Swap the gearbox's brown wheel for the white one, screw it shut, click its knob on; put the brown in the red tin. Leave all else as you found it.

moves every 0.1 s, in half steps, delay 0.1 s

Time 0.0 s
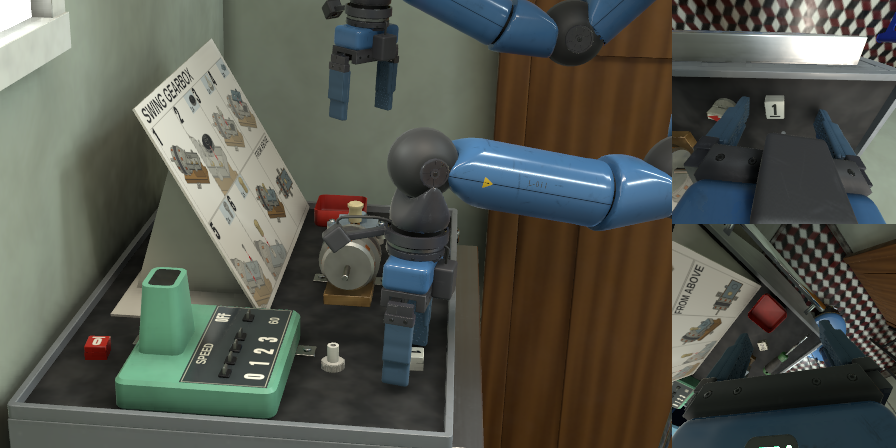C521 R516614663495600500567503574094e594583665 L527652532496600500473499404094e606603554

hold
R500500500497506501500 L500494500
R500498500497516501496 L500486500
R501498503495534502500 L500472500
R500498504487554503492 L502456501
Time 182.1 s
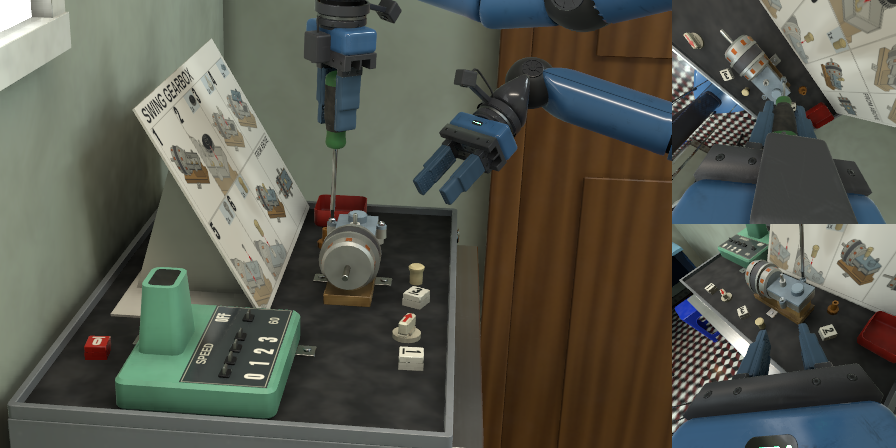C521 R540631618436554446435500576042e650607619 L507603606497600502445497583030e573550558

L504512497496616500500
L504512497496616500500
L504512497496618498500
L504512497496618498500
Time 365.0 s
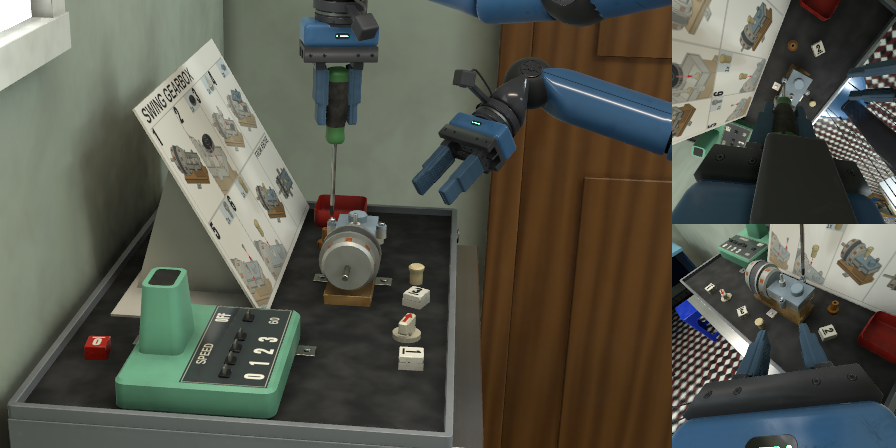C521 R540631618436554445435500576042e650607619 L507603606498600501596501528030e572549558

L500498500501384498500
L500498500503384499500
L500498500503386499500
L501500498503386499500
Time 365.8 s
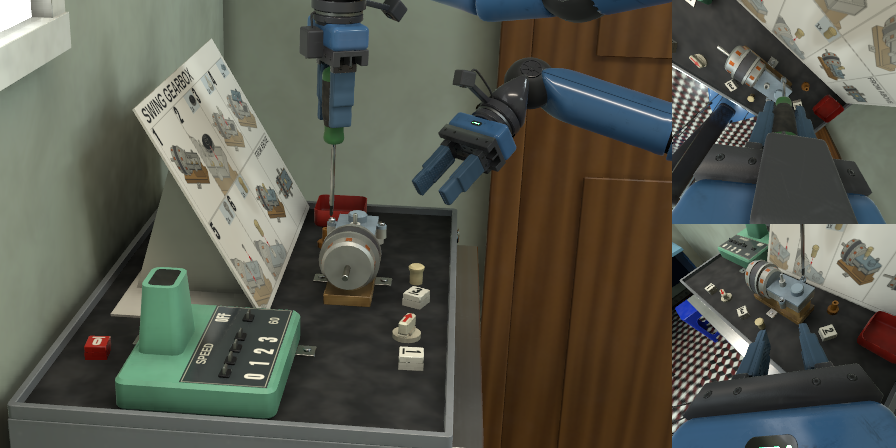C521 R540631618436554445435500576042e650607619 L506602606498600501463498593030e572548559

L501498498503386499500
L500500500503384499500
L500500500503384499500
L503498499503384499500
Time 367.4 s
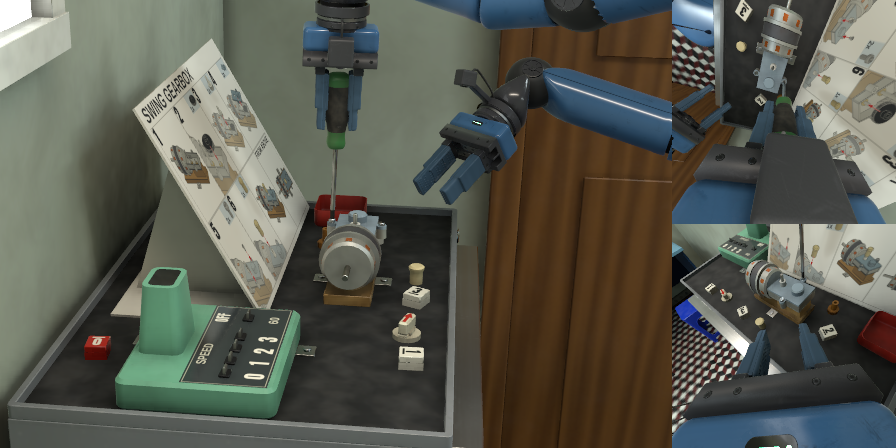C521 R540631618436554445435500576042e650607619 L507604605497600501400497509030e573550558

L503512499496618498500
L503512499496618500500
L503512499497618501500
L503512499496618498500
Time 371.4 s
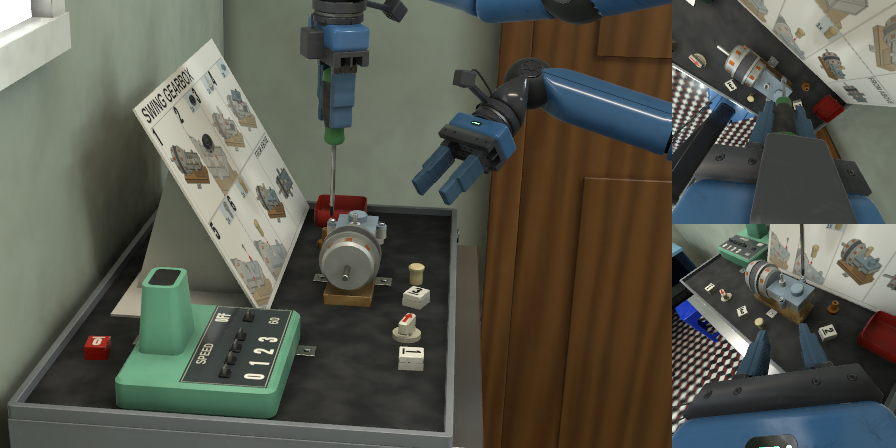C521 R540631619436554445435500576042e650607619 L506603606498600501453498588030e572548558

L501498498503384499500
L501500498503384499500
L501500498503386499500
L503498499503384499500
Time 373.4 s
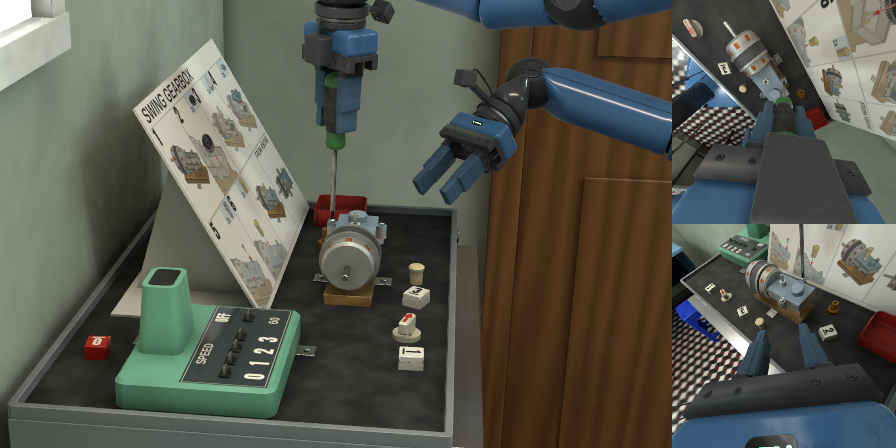C521 R540631618436554445435500576042e650607619 L507604606497600501445497584030e573550558

L503512499496616498500
L503512499498618499500
L503512499496618498500
L503512499496616498500
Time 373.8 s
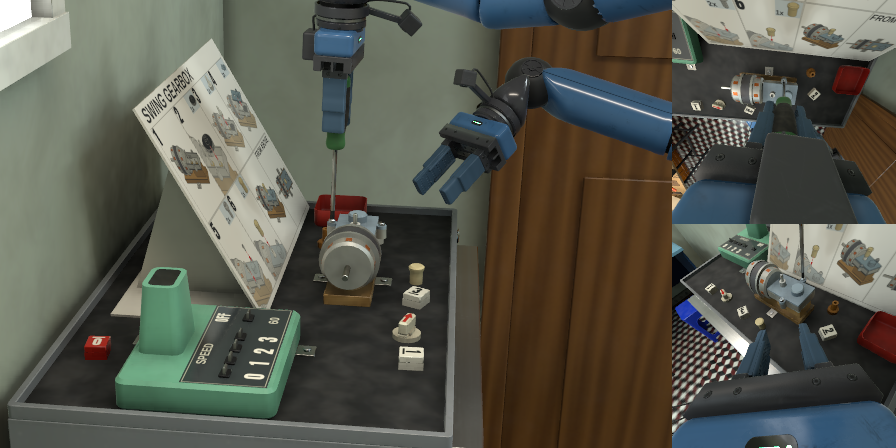C521 R540631618436554445435500576042e650607619 L507604606497600502530499595030e573550558

L504512500496616500500
L505512498497618501500
L504512497496618498500
L503512499496618498500
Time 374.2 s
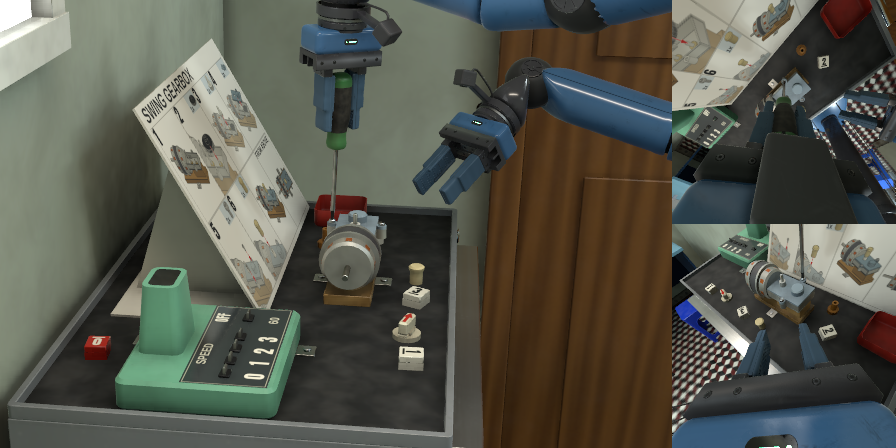C521 R540631619436554445435500576042e650607619 L507604606497600502593502537030e573551558

L504512497496618498500
L504512497496618498500
L504512497496614498500
L503510499496602498500
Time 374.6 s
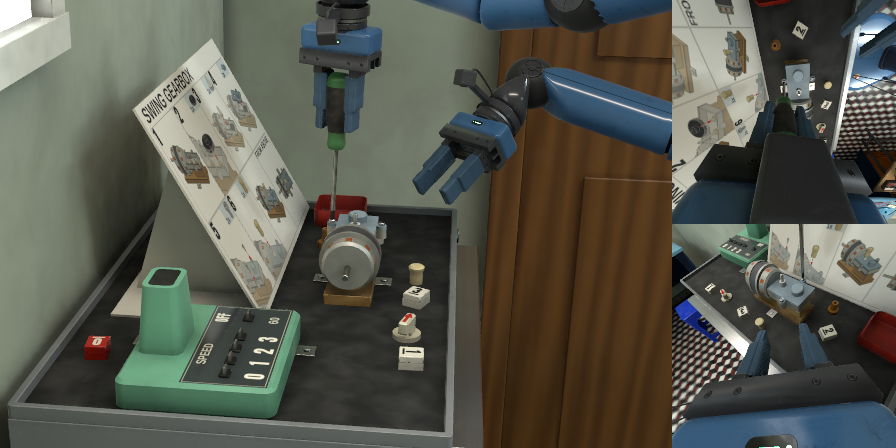C521 R540631618436554445435500576042e650607619 L507604606497600501587503451030e573550558

L501508498496584498500
L501506498499550497500
L501506498501518498500
hold
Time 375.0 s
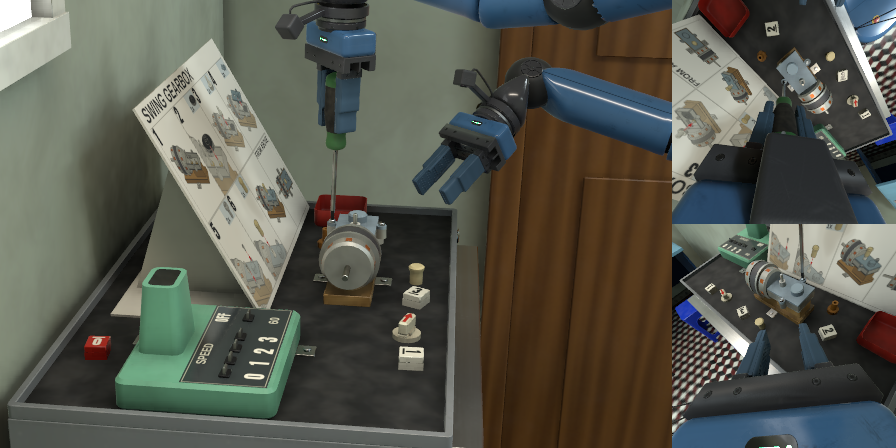C521 R540631619436554445435500576042e650607619 L507604606498600501553502415030e573550558

hold
L502498501498498499500
L499490502499492497500
L499488502501478498500
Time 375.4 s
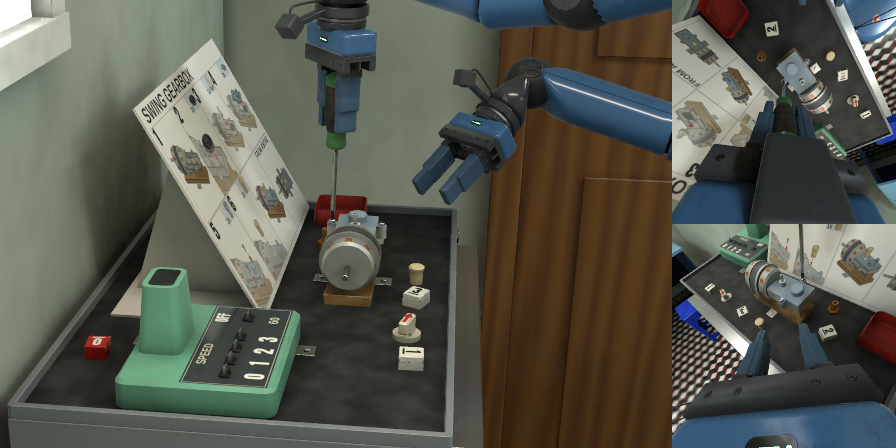C521 R540631619436554445435500576042e650607619 L507604606498600501554502416030e573550558

L500492500500462500500
L503496499500434500500
L500496500503406499500
L500500500503392499500
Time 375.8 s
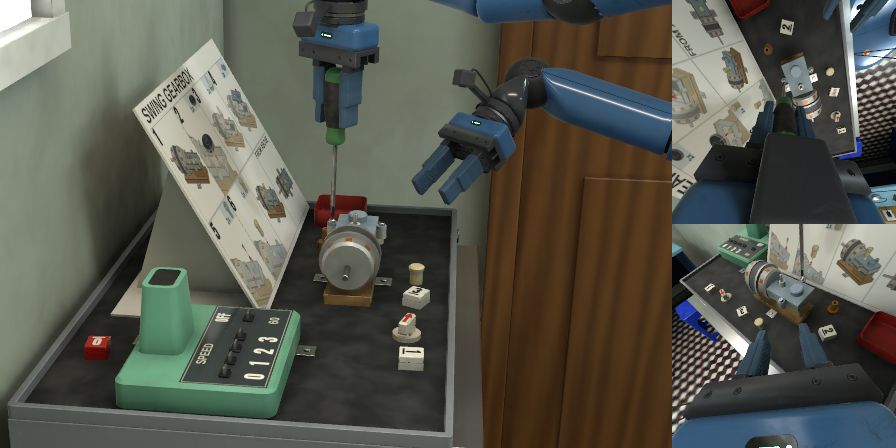C521 R540631619436554445435500576042e650607619 L507603606498600501583502444030e572548559

L500500500503386499500
L499500502503386499500
L499498502503386499500
L500498500501384498500
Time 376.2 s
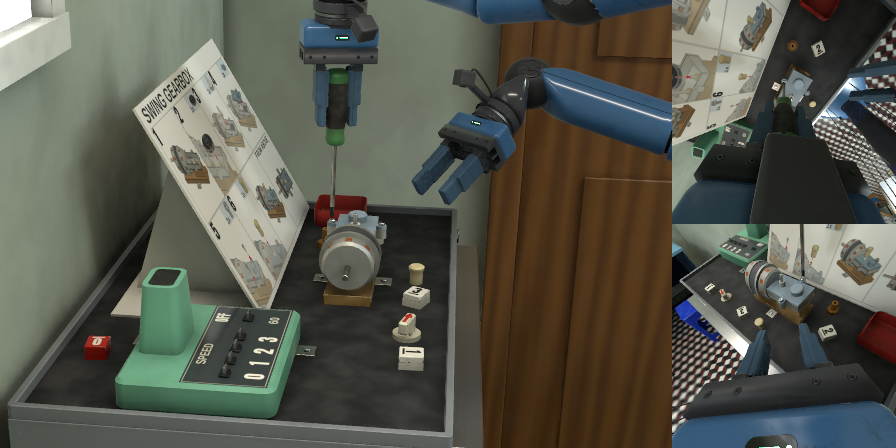C521 R540631619436554445435500576042e650607619 L506603606498600501596501527030e572548558

L501498498501384498500
L500498500503384499500
L500500500503384499500
L499498497503386499500
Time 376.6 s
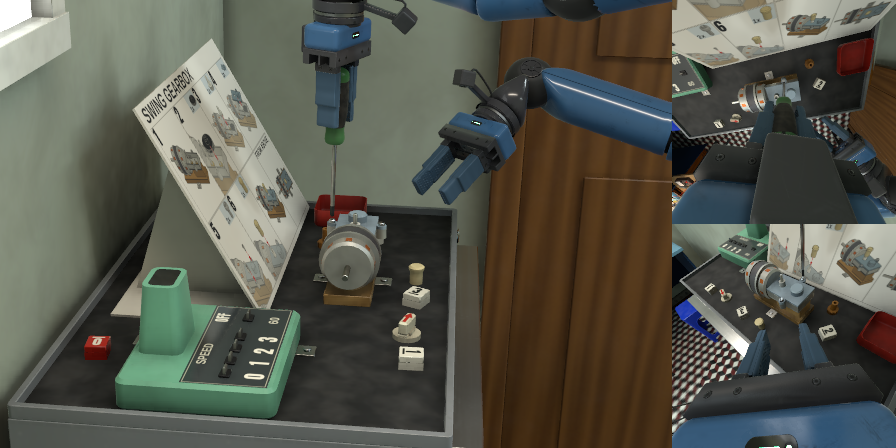C521 R540631619436554445435500576042e650607619 L506603606498600501549500587030e572547559

L499498497503386499500
L501500498503384499500
L500498500503384499500
L501498498503384499500
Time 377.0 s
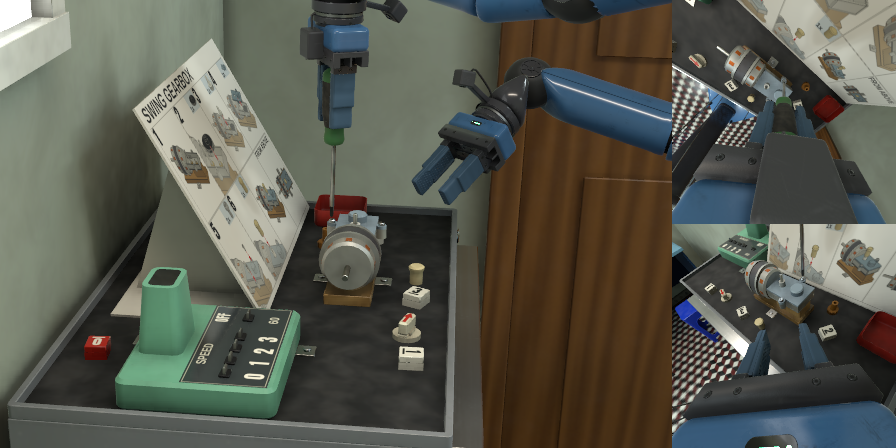C521 R540631619436554445435500576042e650607619 L506603606498600501453498588030e572548558

L501498498503384499500
L501500498503386499500
L501498498503386499500
L503498499501384498500
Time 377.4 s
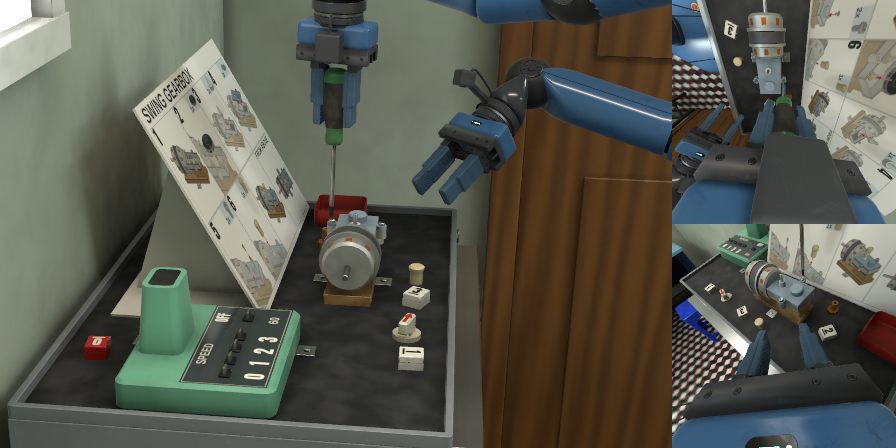C521 R540631619436554445435500576042e650607619 L506603606498600501404498529030e572548558

L502500501501386498500
L502500501503400499500
L503502499503420499500
L503508499500452500500
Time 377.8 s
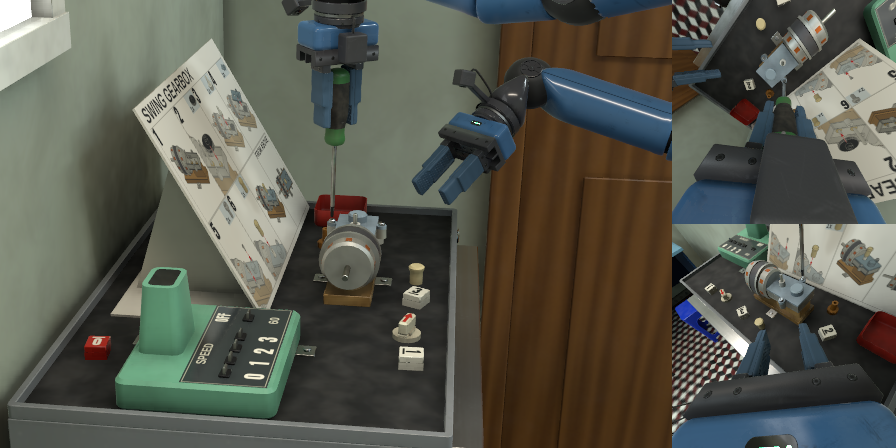C521 R540631619436554445435500576042e650607619 L506603606498600501414499448030e572548558

L503512499500488500500
L503510499500520500500
L504510497500544500500
L504512497498572499500
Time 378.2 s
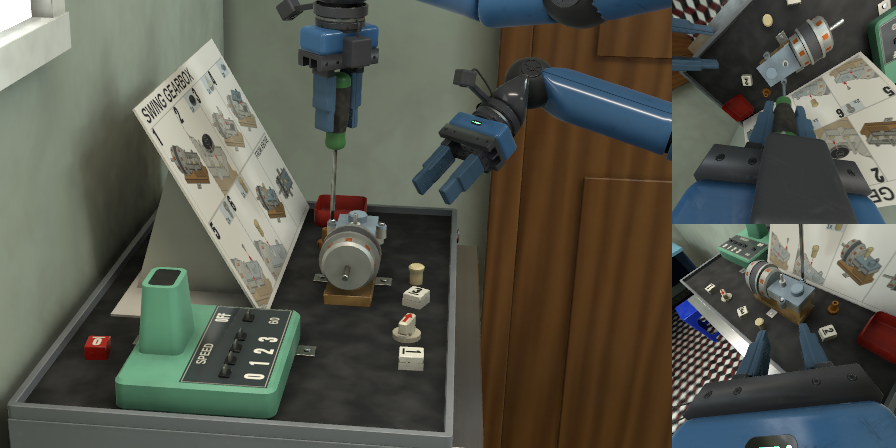C521 R540631618436554445435500576042e650607619 L507604605498600501423499436030e573549558

L501512498496596498500
L501512498496610500500
L501512498496616500500
L501512498496616498500
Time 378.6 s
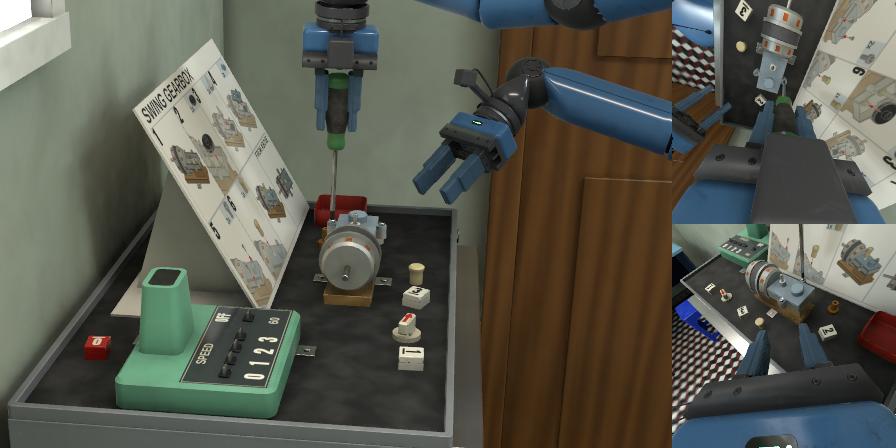C521 R540631619436554445435500576042e650607619 L507604605497600501400497509030e573550558

L501512498498616499500
L503512499498618499500
L503512499496618500500
L503512499496618500500
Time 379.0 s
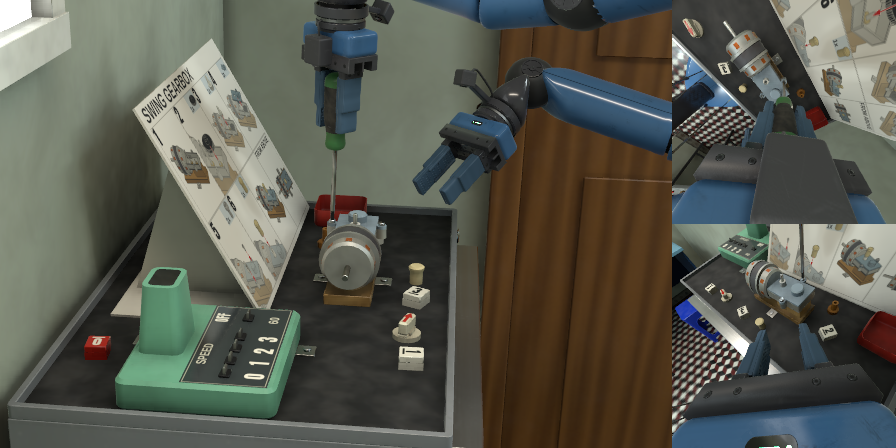C521 R540631618436554445435500576042e650607619 L507604605497600502445497583030e573550558

L503512499496618500500
L503512499496618498500
L503512499496618498500
L503512499496618498500
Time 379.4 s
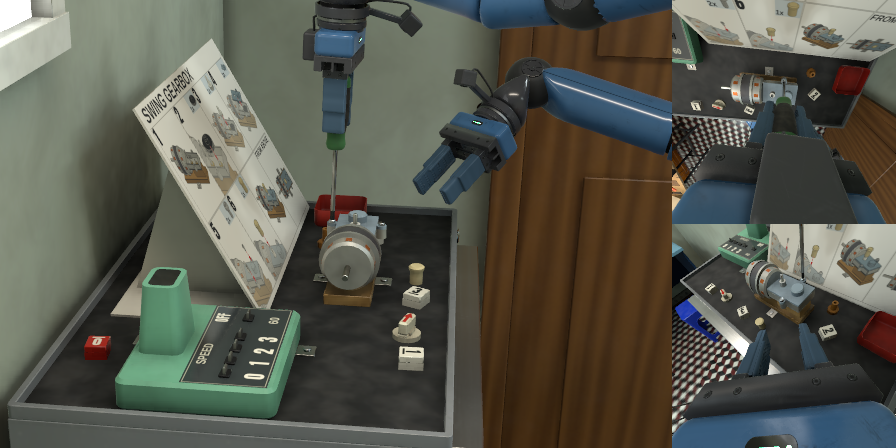C521 R540631619436554445435500576042e650607619 L507604606497600501530500595030e573550558

L503512499496618498500
L503512499496616498500
L504512497498616499500
L504512497498618499500
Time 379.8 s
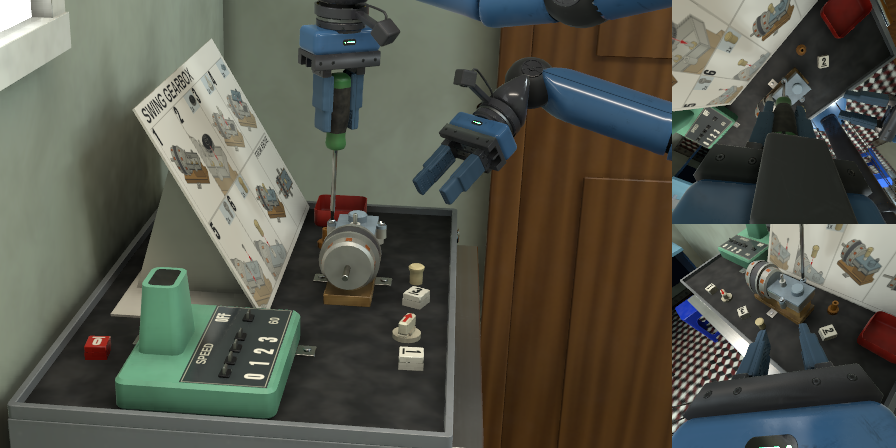C521 R540631618436554445435500576042e650607619 L507604606498600501588502547030e573549558

L504512497496618500500
L505512498496618500500
L504512497496616498500
L501510498496602498500
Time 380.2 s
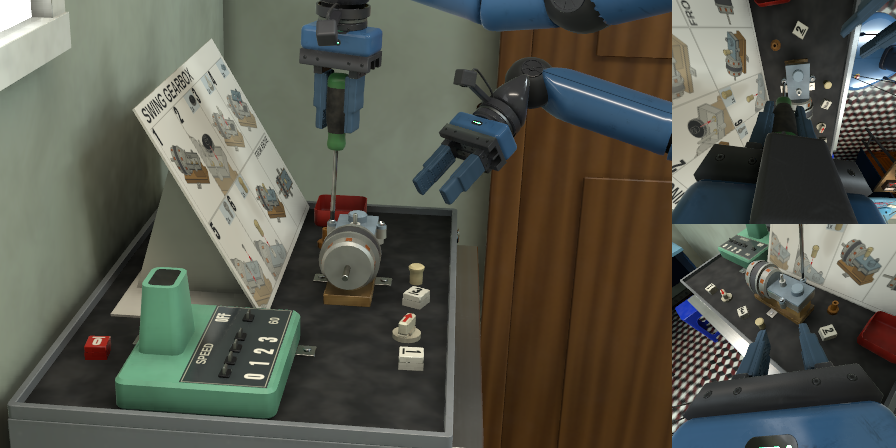C521 R540631618436554445435500576042e650607619 L507604606497600501587503450030e573551558

L501508498498584499500
L501506498498550499500
hold
hold
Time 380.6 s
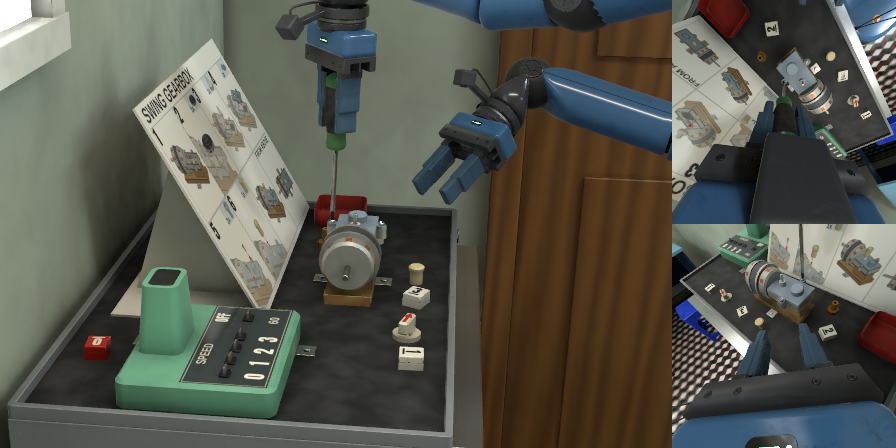C521 R540631619436554445435500576042e650607619 L507604606498600501553502415030e573550558

L500498500501498498500
L499490502501492498500
L499488502501478498500
L502492501500462500500
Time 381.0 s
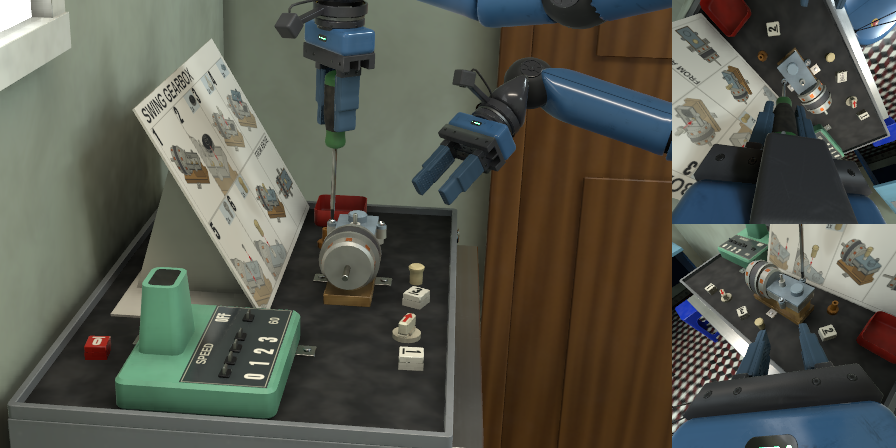C521 R540631619436554445435500576042e650607619 L507603606498600502557502418030e573549558

L502496501500434500500
L502498501501408498500
L500498500503392499500
L498498499503386499500
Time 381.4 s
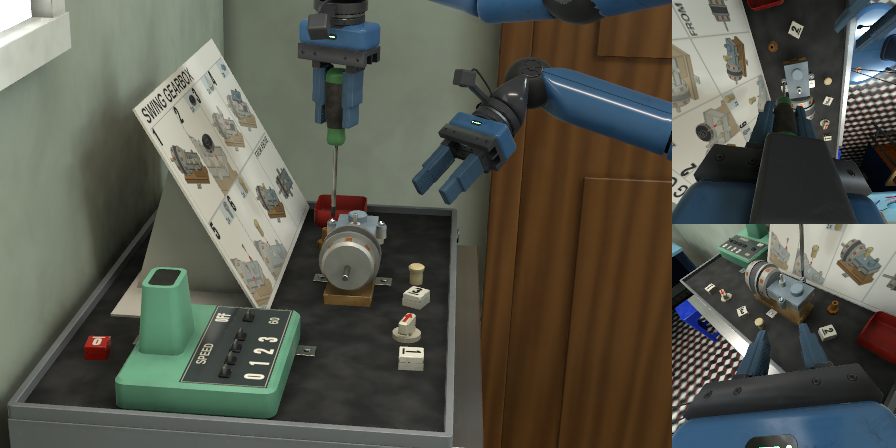C521 R540631619436554445435500576042e650607619 L507603606499600501588502453030e572548559

L498500499503386499500
L500500500503386499500
L500500500501384498500
L500498500501384498500
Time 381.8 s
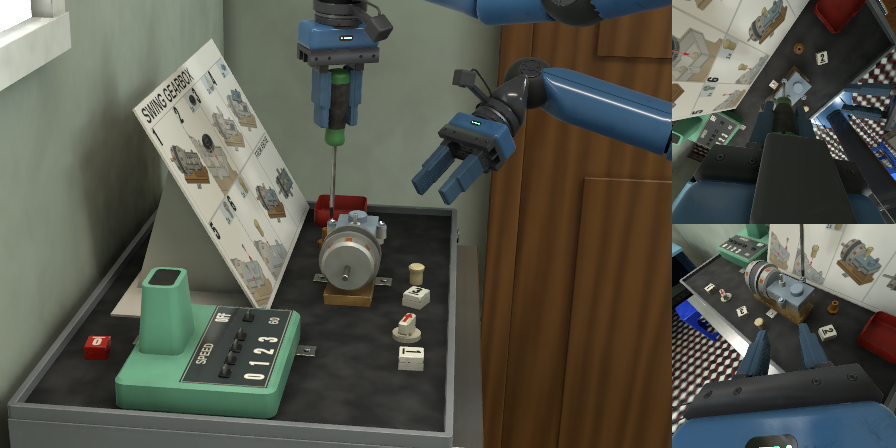C521 R540631619436554445435500576042e650607619 L506603606498600501588501548030e573549558

L500496500503386499500
L500498500503386499500
L501500498503384499500
L499500497503384499500
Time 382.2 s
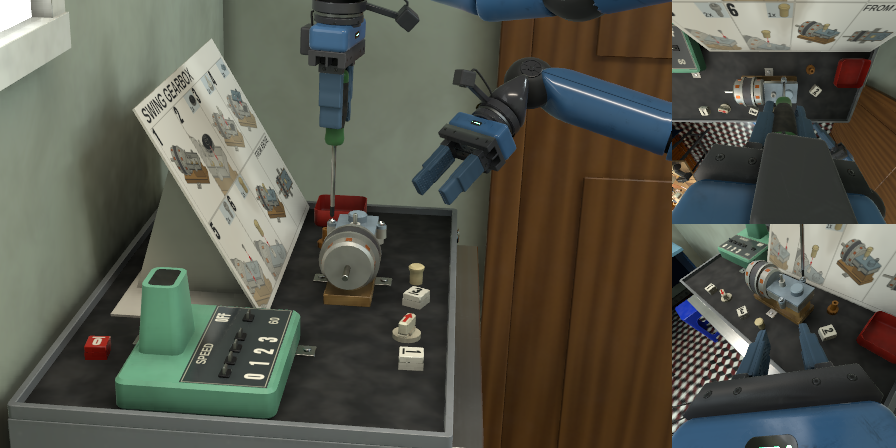C521 R540631619436554445435500576042e650607619 L506603606498600501518499598030e572547559

L499500497503386499500
L500496500503384499500
L502498501503384499500
L503498499503386499500
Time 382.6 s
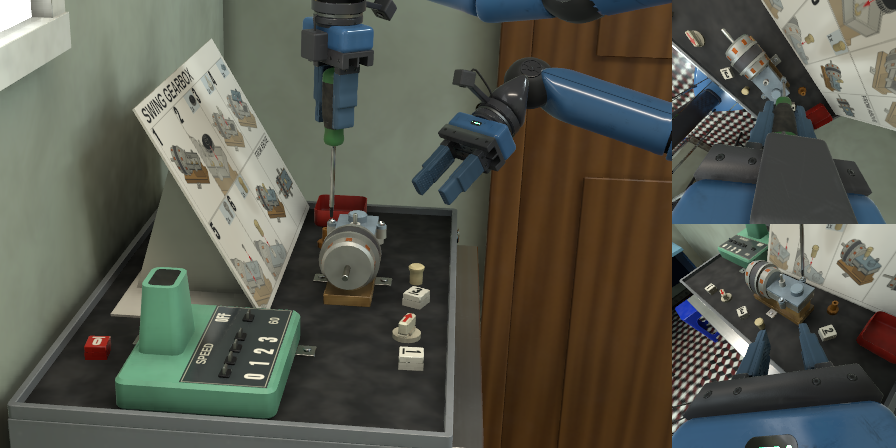C521 R540631619436554445435500576042e650607619 L506603606498600501443498582030e572548558

L501500498503386499500
L501500498503384499500
L501498498501384498500
L503498499501386498500
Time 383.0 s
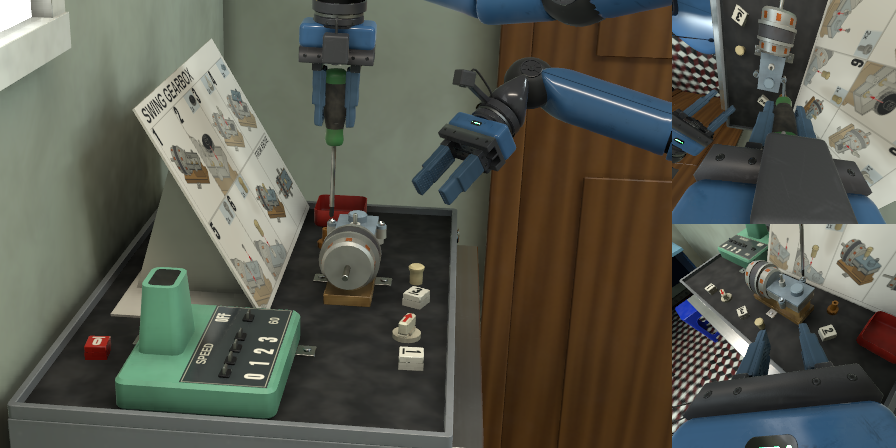C521 R540631619436554445435500576042e650607619 L506603606498600501400498496030e572549558

L502500501503400499500
L502504501502420501500
L501508498500452500500
L504510497500486500500
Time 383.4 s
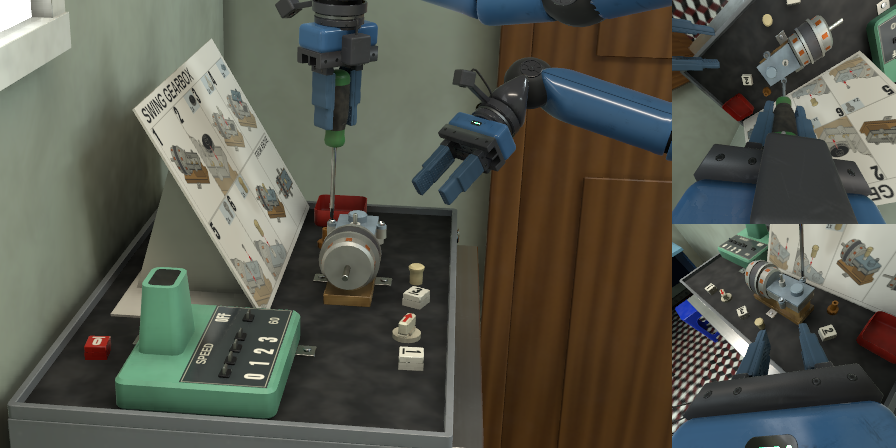C521 R540631619436554445435500576042e650607619 L506604606498600501425499434030e572549558

L504510497500516500500
L504510497500536500500
L504512497498560499500
L501512498498580499500
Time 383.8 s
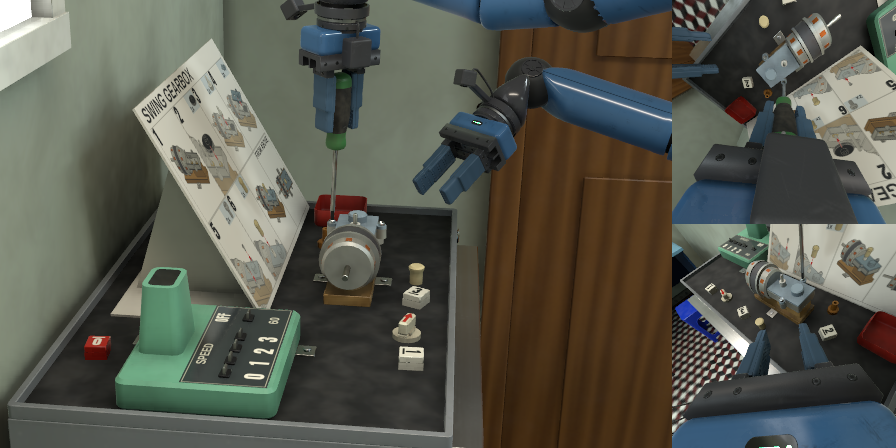C521 R540631618436554445435500576042e650607619 L507604605497600502415498447030e573550558

L501512498496590498500
L501512498496596498500
L503512499496596500500
L503512499497596501500
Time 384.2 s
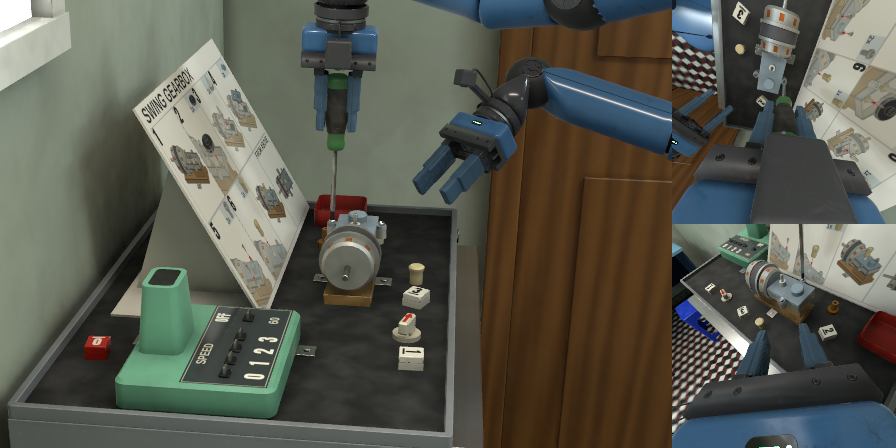C521 R540631619436554445435500576042e650607619 L507604605497600501401497513030e573550558

L501512498498596499500
L501512498496594498500
L500510500496586498500
L500508500496570498500
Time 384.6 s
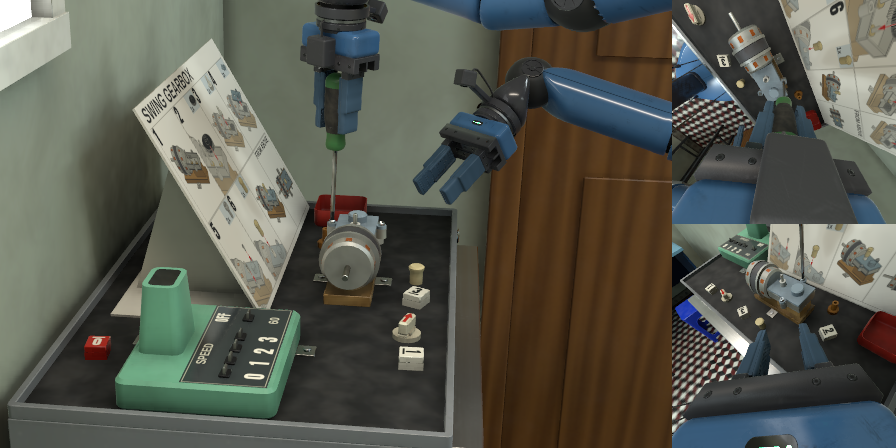C521 R540631618436554445435500576042e650607619 L507604605497600502427497568030e573550558

L500508500498542499500
hold
hold
L503508499498522499500
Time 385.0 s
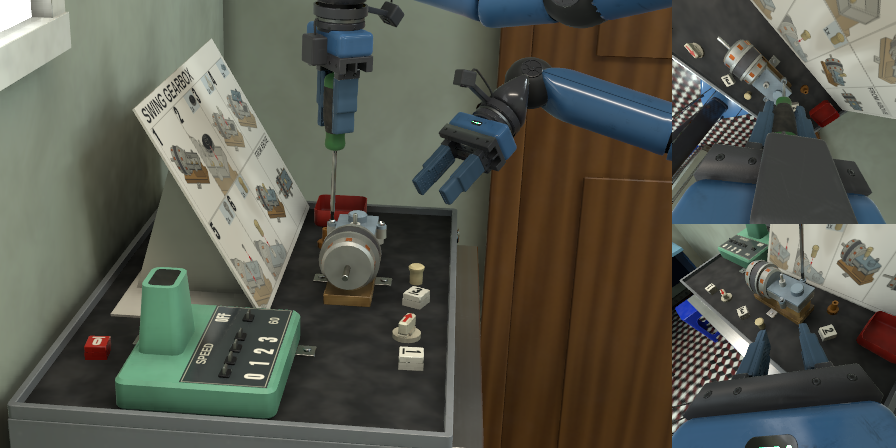C521 R540631619436554445435500576042e650607619 L507604606498600501453498588030e573549558

L503508499498546499500
L503510499498572499500
L504512497498594499500
L503510499498594499500
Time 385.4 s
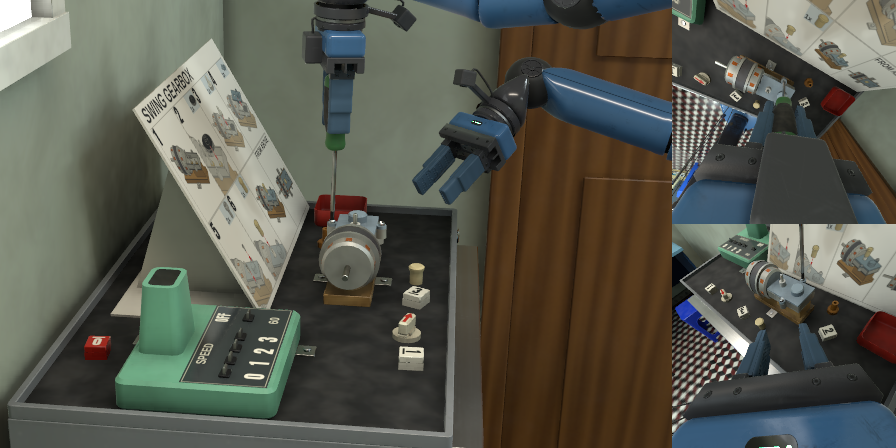C521 R540631618436554445435500576042e650607619 L507604606497600501491498600030e573549558

L503510499498582499500
L503510499498552499500
hold
hold
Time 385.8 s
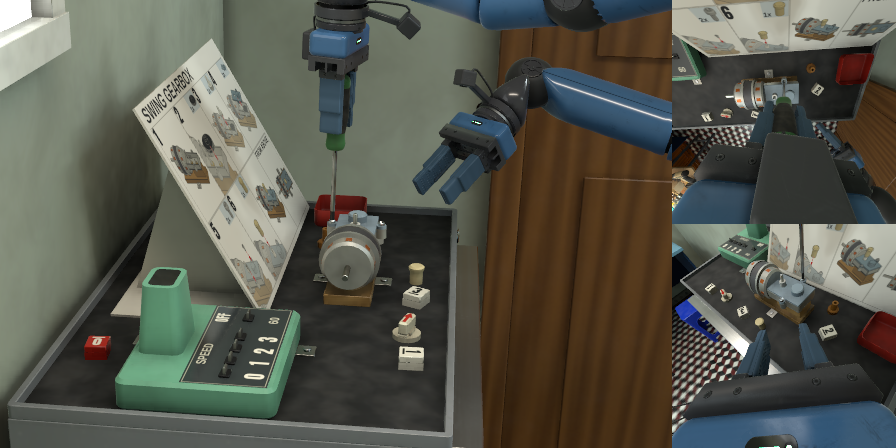C521 R540631618436554445435500576042e650607619 L507604606497600502536499593030e573550558

hold
L502510501498520499500
L502510501498536499500
L503510499498556499500
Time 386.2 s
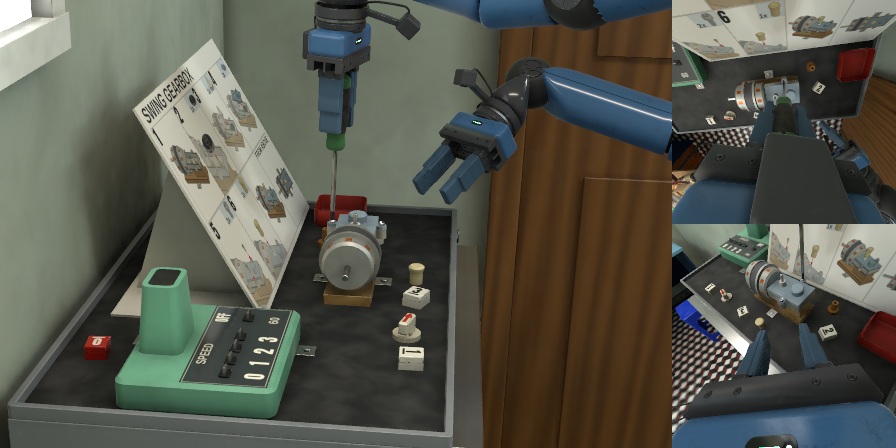C521 R540631618436554445435500576042e650607619 L507604606497600502540500592030e573550558

L503512499498572499500
L503510499498572499500
L503510499498562499500
L502510501498540499500
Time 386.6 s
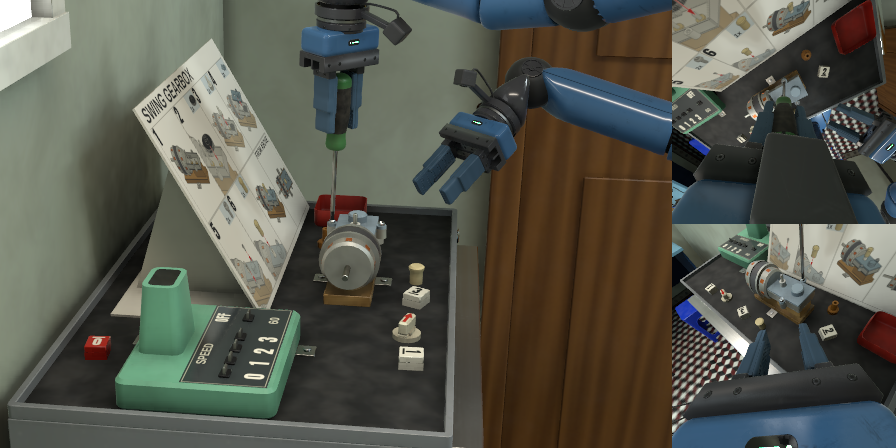C521 R540631618436554445435500576042e650607619 L507604606497600502578501563030e573550558

hold
hold
hold
L500504500501494498500
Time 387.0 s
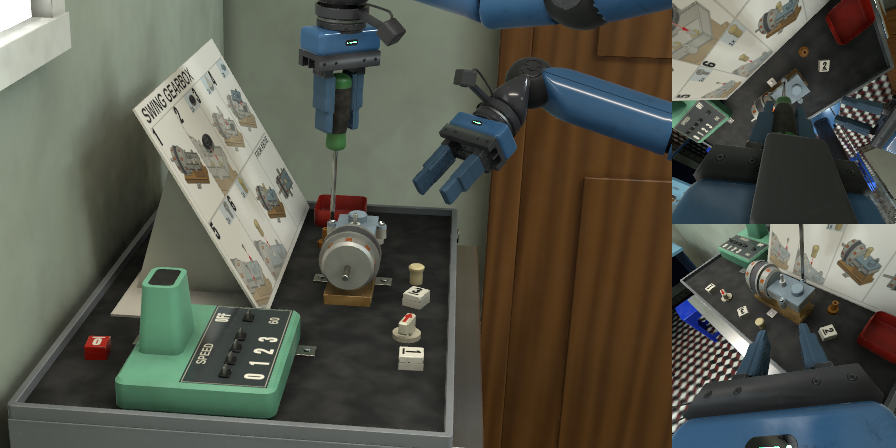C521 R540631618436554445435500576042e650607619 L507604606497600501583501555030e573550558

L499500502501480498500
L499494502501484498500
L499488502
L499488502
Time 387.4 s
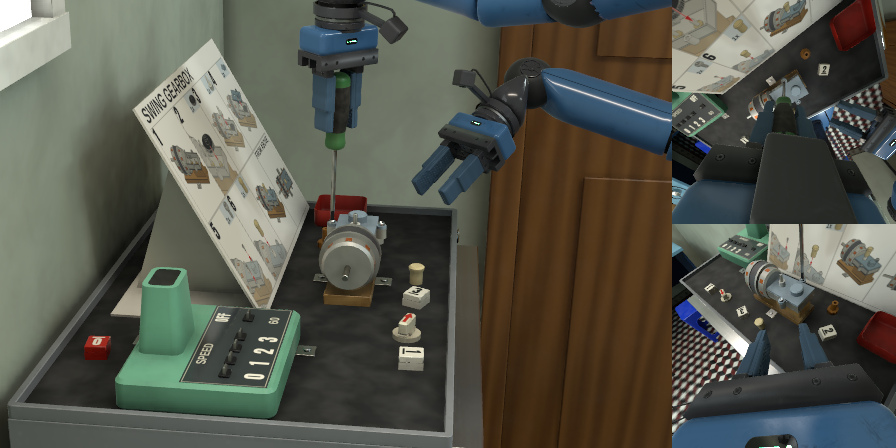C521 R540631619436554445435500576042e650607619 L507604606498600501578501563030e573549558

L502492501500498500500
L504494500500490500500
L507494499500484500500
L512492499498482499500
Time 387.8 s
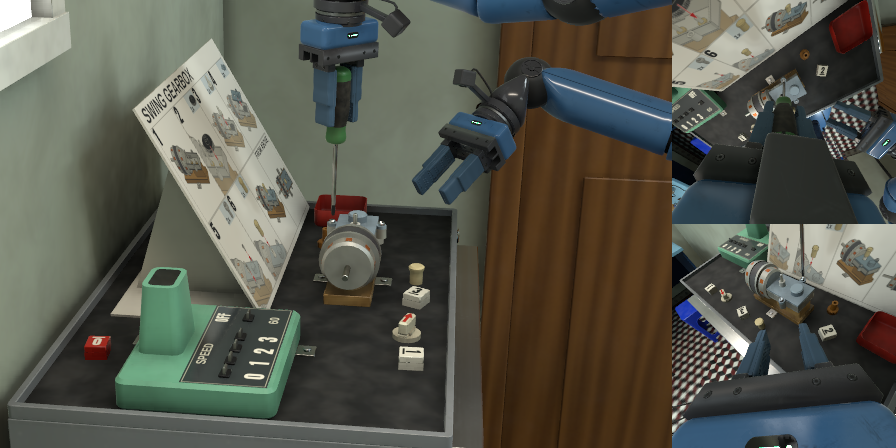C521 R540631619436554445435500576042e650607620 L507602606498600501574500567030e572548559

L516488499499480497500
L523488498499482497500
L528490498497482496500
L528496498497482496500
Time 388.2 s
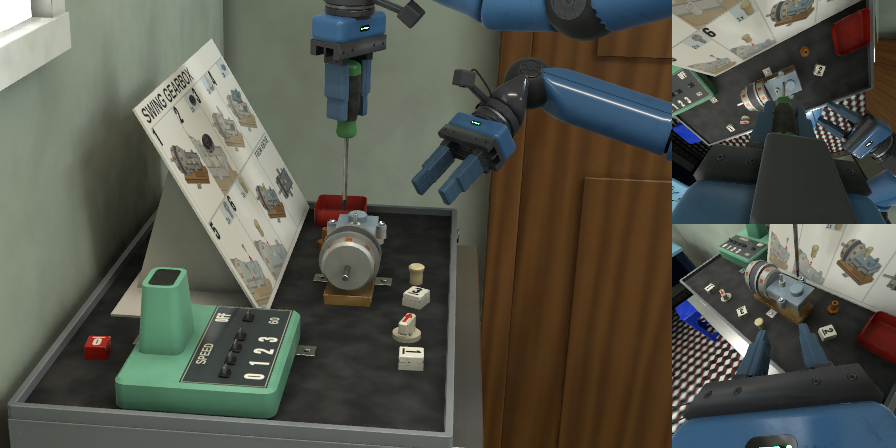C521 R540631619436554445435500576042e650607619 L511600606500600500564500577030e574552558

L528498498497482496500
L528502498497482496500
L525506499497482496500
L523510498496482498500
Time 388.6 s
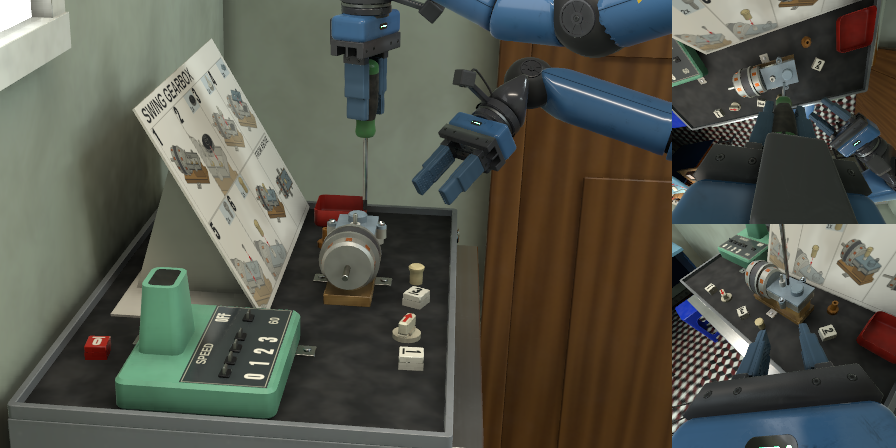C521 R540631619436554445435500576042e650607619 L517600606502600498552500585030e577557558

L521510499496482498500
L515510501498482499500
L509510500500482500500
L505512498500488500500
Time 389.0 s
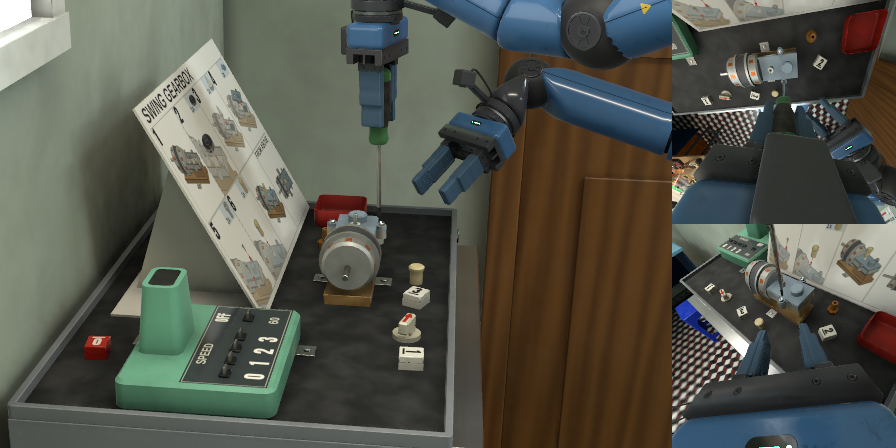C521 R540631619436554445435500576042e650607619 L521603606504600497539501592030e579561559

L504514497500500500500
L504512497501518498500
L503510499501538498500
L503512499502564496500
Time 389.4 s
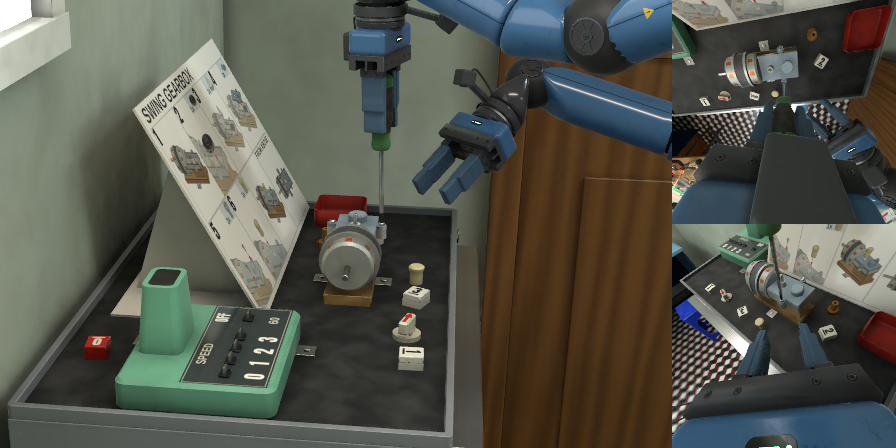C521 R540631618436554445435500576042e650607619 L521604605504600497545501589030e580562558

L503514499503584495500
L503514499503596495500
L504512497503600495500
L504512497505604496500
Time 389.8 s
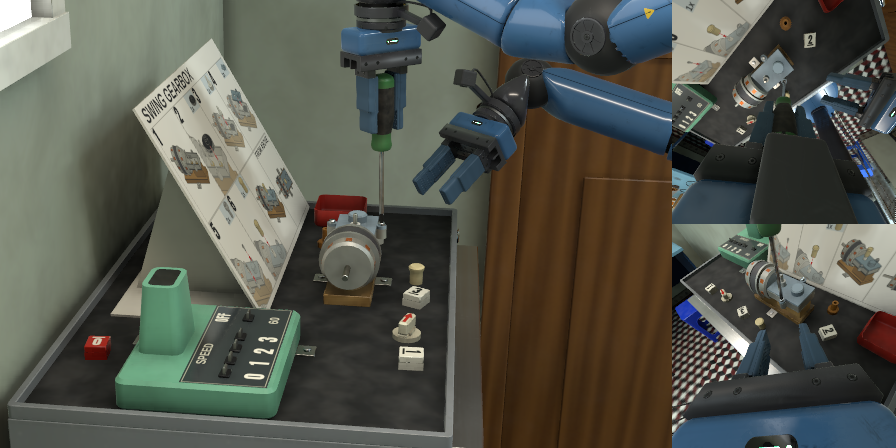C521 R540631618436554445435500576042e650607619 L522604605503600497589499545030e580562558

L504512497503604495500
L503512499503594495500
L503510499503580495500
L501510498500550496500
